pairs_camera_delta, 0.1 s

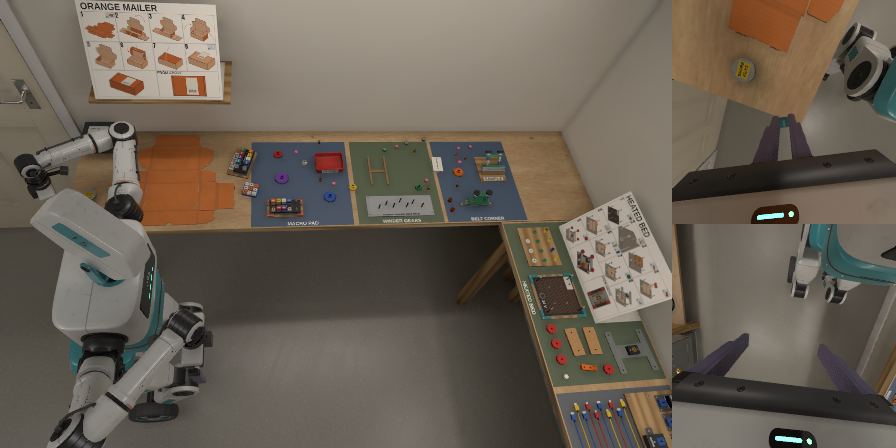R -373 365 1293, -10 50 86, -10 -86 50, 128. L -998 -51 1686, -9 51 85, 56 73 -38, 17. Base. Camera 2394, 10 -51 -86

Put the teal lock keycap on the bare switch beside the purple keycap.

R: position x=+0 y=+0 z=+0 | L: position x=-15 y=-2 z=+0 rotation rx=-1.8 ry=+9.4 rz=+17.0 grip=-17 | base forward=+0 left=+0 turn_left=+0.0
